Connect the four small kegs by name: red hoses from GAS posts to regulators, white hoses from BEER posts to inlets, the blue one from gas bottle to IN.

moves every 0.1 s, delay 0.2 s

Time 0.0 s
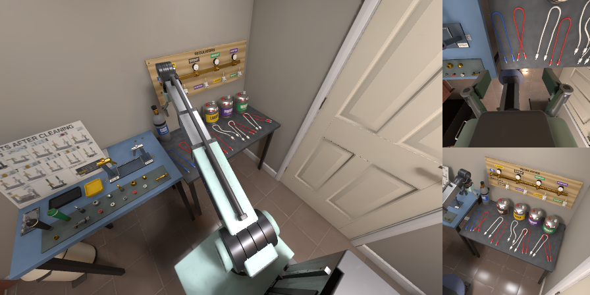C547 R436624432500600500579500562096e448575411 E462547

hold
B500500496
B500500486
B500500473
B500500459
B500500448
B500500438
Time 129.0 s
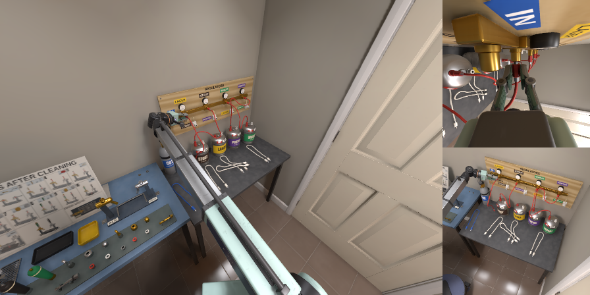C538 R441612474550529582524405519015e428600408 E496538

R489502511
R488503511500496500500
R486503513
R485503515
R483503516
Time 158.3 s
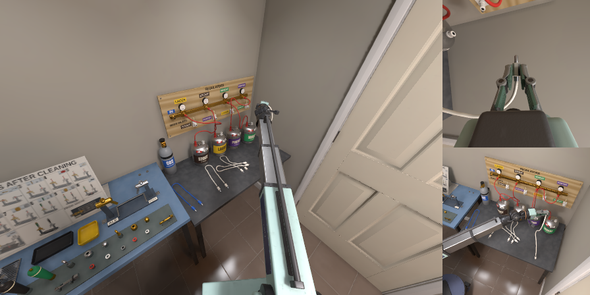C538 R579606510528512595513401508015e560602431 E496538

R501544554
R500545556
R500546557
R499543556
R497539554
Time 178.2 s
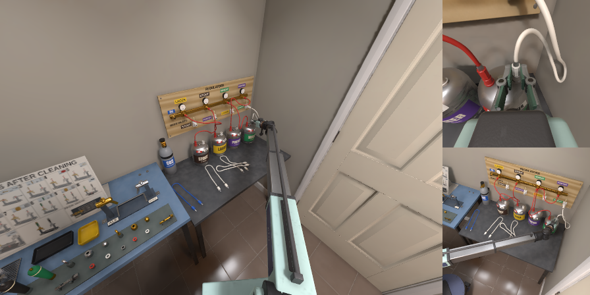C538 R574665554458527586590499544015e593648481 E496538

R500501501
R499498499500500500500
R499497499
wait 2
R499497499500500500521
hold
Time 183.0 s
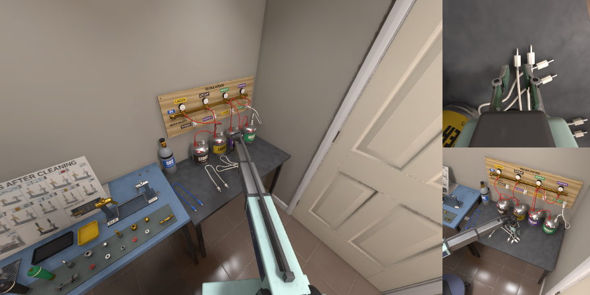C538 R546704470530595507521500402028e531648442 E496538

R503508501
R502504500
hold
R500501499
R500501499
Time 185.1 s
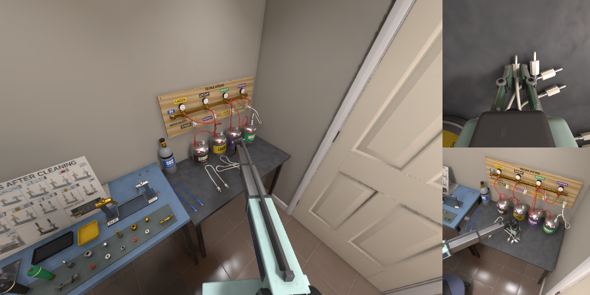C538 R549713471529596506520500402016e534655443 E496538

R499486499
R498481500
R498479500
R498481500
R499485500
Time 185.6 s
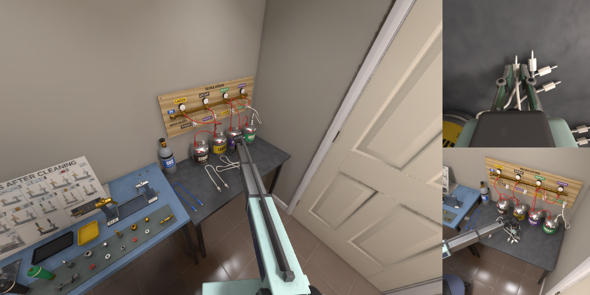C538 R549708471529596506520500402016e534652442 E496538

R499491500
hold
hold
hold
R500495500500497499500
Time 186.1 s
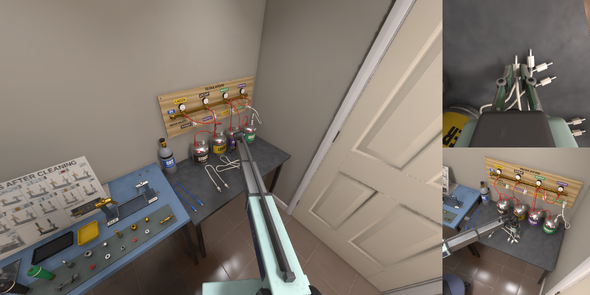C538 R548703471529596506520500402016e533646442 E496538

R499489501501493498500
R498477502502486495500
R497467504503479492500
R496456505503472488500
R495449506503467486500
R495444506503465483500
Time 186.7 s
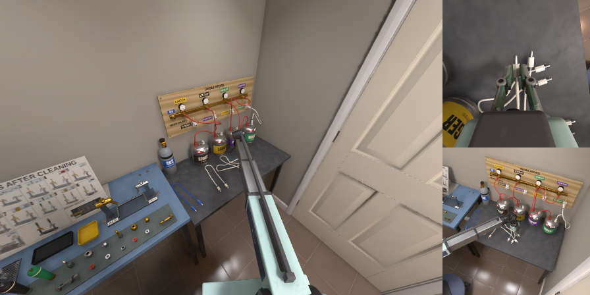C538 R548696471532594512534500406016e531641439 E496538

R496443506503465481500
R495441507502466479500
R495440508501467478500
R495437509500469476500
R495435509500470475500
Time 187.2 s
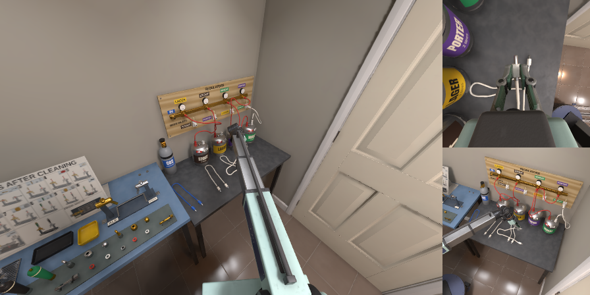C538 R546672474543583536575489435016e524625429 E496538

R494434509500471473500
R494433509499472472500
R495433509499474470500
R495433510498475469500
R495434510498477468500
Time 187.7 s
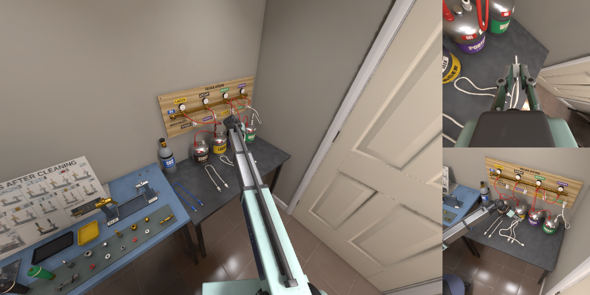C538 R543643478550565557586456474016e518609421 E496538

R496437511498478467500
R501443512498480466500
R506452514498482465500
R512467518499485467500
R513483523499488470500
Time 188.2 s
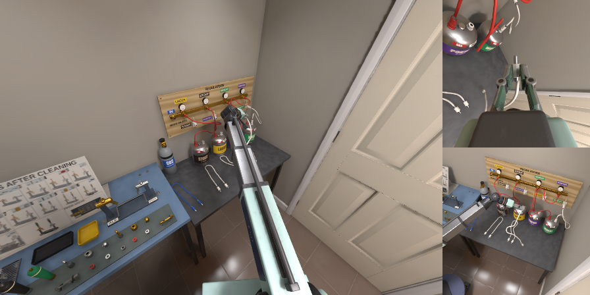C538 R542614483553542574559419503016e516596416 E496538

R510503531499491477500
R505518538499494483500
R499532545500497490500
R494542550
R490548553
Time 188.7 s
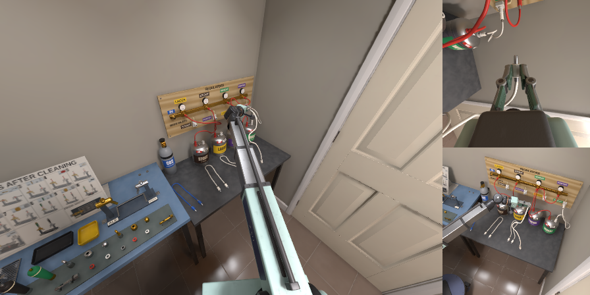C538 R546608494552521583520403512016e520601423 E496538

R488549553
R488547552
R487543550
R485535545
R484525540
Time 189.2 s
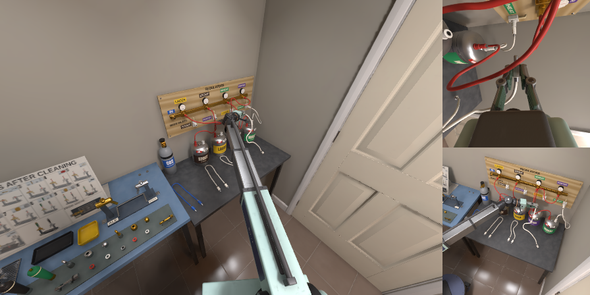C538 R542628517552519583516402512016e516619445 E496538

R483514532
R484506526
R487502518
R491501512
R495500506
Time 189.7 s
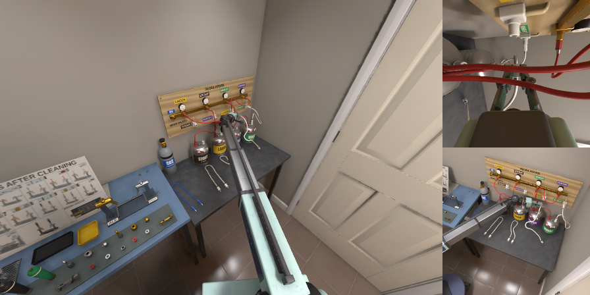C538 R535639534552519583516402512016e510628462 E496538

hold
hold
hold
hold
hold
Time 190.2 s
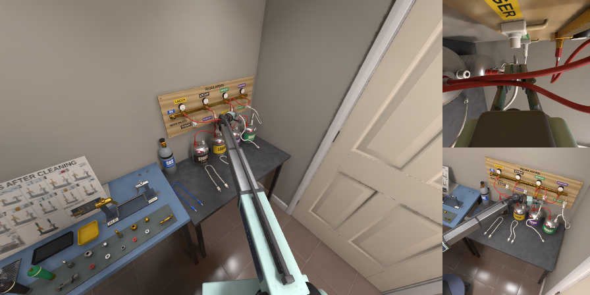C538 R533639537552519583516402512016e508628465 E496538

hold
hold
R500500501
R499501503
R498501504
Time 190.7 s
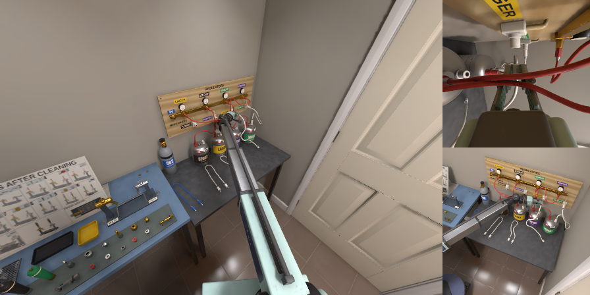C538 R533639537552519583516402512016e508628465 E496538

R496501506
R495500506
R495500506
R496500506
R496500506
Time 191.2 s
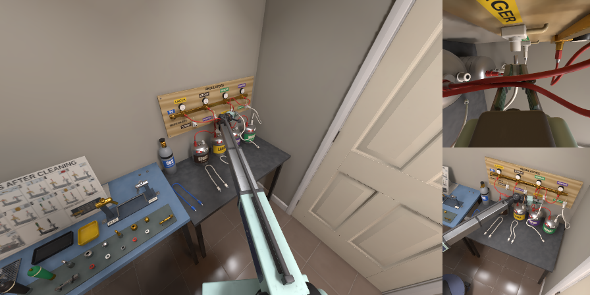C538 R532639538552519583516402512016e507629466 E496538

R496501506
R495501506499499500500
R495501507
R494501508
R493502509
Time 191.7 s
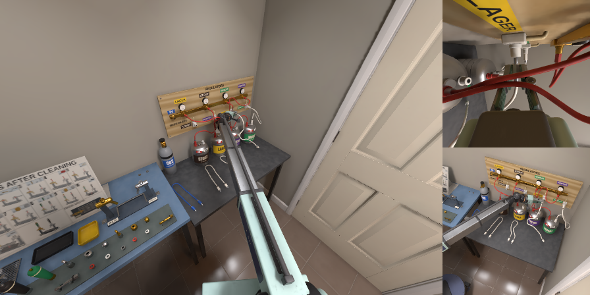C538 R530639540552519583516402512016e505628468 E496538

R492502511501498499500
R492502511
R491503511
R490503512500498500500
R489503513500497500500
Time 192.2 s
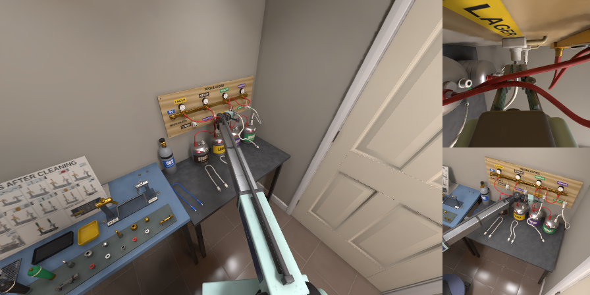C538 R529639542551519584516402512016e504629470 E496538

R488504515
R487504516
R486504518500496500500
R484504519
R485504518
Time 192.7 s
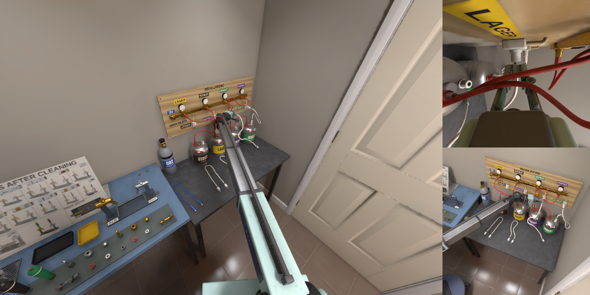C538 R529639543552519584516402513016e503629471 E496538

R483505520
R483505520
R483505519
R483505519
R484505517500496500500
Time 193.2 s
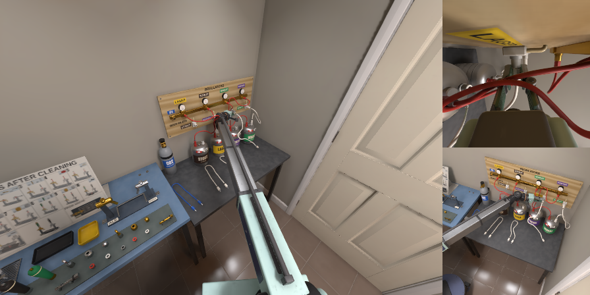C538 R527639545551519584516402513016e502629474 E496538

hold
hold
hold
R492503506500498501500
R496501501500499500500
R497500499
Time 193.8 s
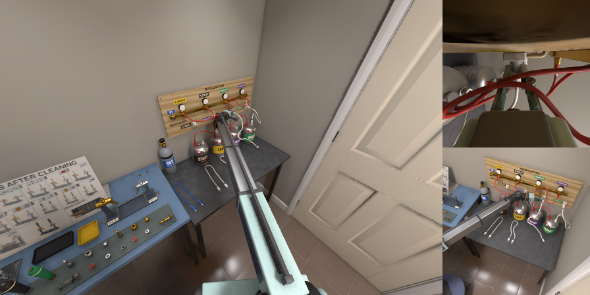C538 R526639547551518584515402512015e501630475 E496538

R497500499499500500500
hold
hold
hold
R497500499
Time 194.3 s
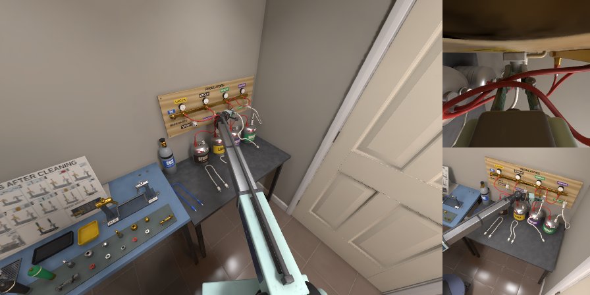C538 R527639546550518585515402512015e503629473 E496538

R499500498
hold
R500500498500501500500
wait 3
R500500498499501500521
hold
hold
R499501500500501500500
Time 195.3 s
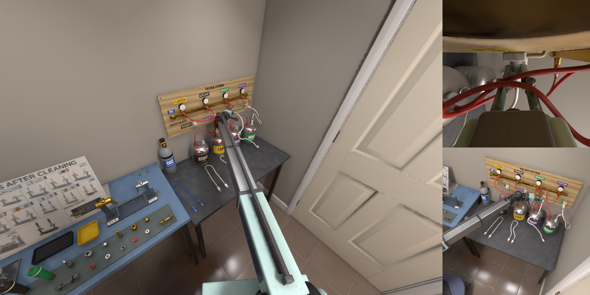C538 R527639546550519585515402512015e503629473 E496538

hold
hold
R499500499
R497499496
R497498487
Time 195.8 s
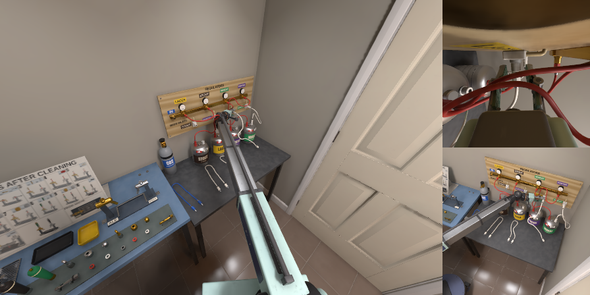C538 R527639545551519584516402512036e503629473 E496538

R499497477
R506495465
R514491455
R522483448
R526473445
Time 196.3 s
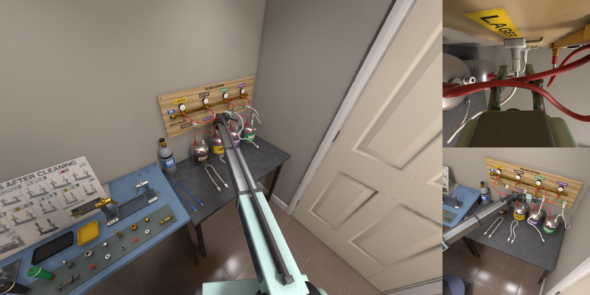C538 R527638536551519584516402513036e503628466 E496538

R526463445
R524456447
R522451448
R521450449
R521456453499499501500
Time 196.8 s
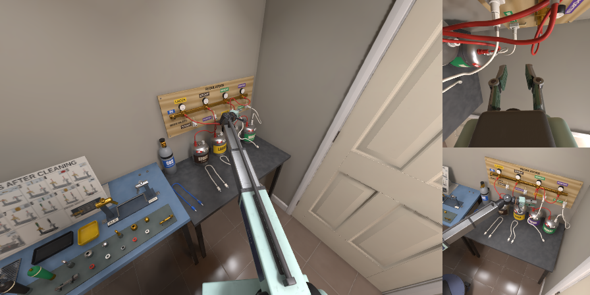C538 R538624513551519584515402513036e512617443 E496538

R523469459498497503500
R527491469496494505500
R532515481494491508500
R535536493491487510500
R538552501489485512500
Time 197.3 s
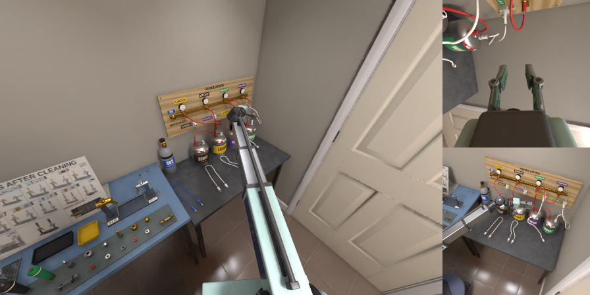C538 R548610494546524586519403517036e523601422 E496538

R539560505488483514500
R539564506488483515500
R540564506488483515500
R540565506488483514500
R539565507487483514500
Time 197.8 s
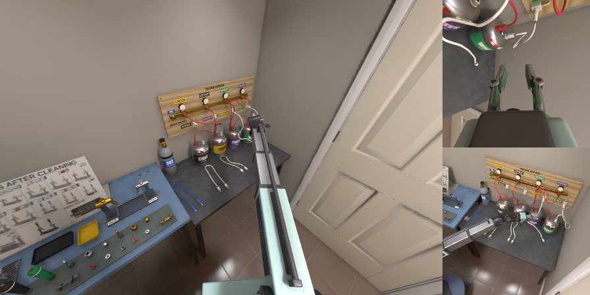C538 R565634495519545587531413538036e550610420 E496538

R539565507487482514500
R539565507487482515500
R539565507487483515500
R537564508487484514500
R533563509487485512500
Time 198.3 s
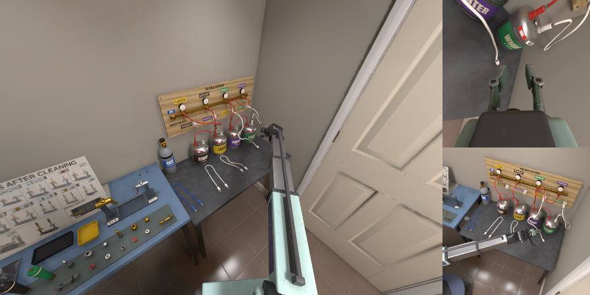C538 R583663498485561578535430562036e582627428 E496538

R527557510489487510500
R518550510492490508500
R509538509495494505500
R502526507
R499515504
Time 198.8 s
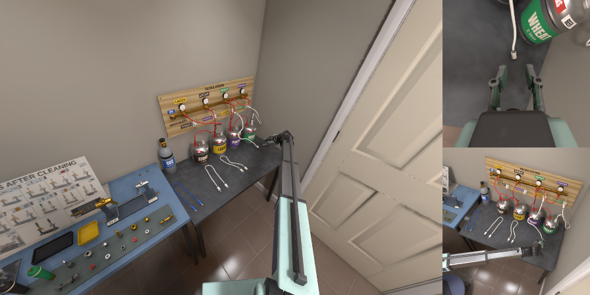C538 R595689502460568562531447579036e609646442 E496538

R498507502
hold
hold
hold
R499502502
R497505505
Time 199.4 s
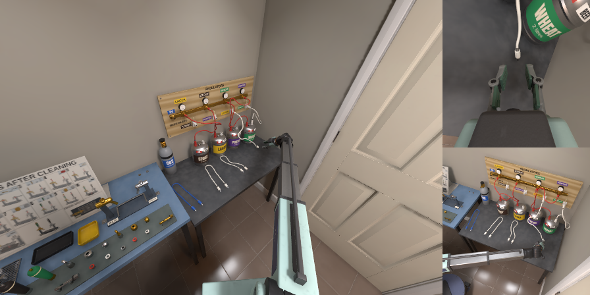C538 R595694504459569560530448580036e611653446 E496538

R494511511500499499500
R492516516
R489521520500499499500
R487525522500499499500
R486525522
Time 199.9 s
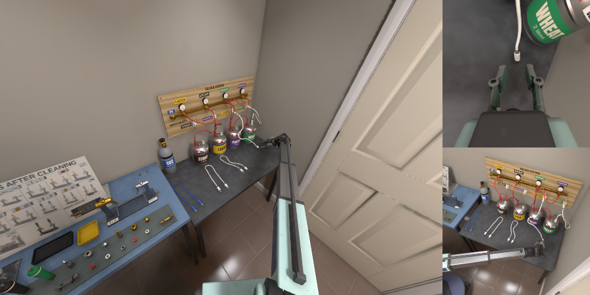C538 R593698508459569560529448580036e609655449 E496538

R487523521501499499500
R490518517
R492515513
R495510509
R496506505
